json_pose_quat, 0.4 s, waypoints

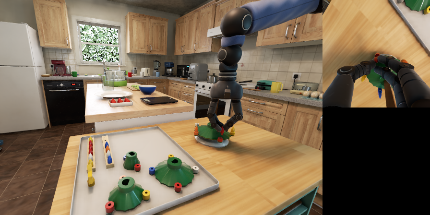R 597 -297 102, -3 -4 -100, 92 40 -4, 0, tips 0 -12 176, 15 13 179, -15 4 175. Base. Camera 370 261 318, 69 -67 -26, -69 -72 3
{"arm": {"position": [0.597, -0.297, 0.102], "rotation": [0.000, -0.547, -0.837, 0.027], "gripper": 0.000, "thumb": [0.000, -0.012, 0.176], "index": [0.015, 0.013, 0.179], "middle": [-0.015, 0.004, 0.175]}, "base": [0.000, 0.000, 0.000]}

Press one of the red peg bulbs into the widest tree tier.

{"arm": {"position": [0.598, -0.297, 0.096], "rotation": [-0.002, -0.547, -0.837, -0.009], "thumb": [0.000, -0.006, 0.172], "index": [0.015, 0.002, 0.174]}}
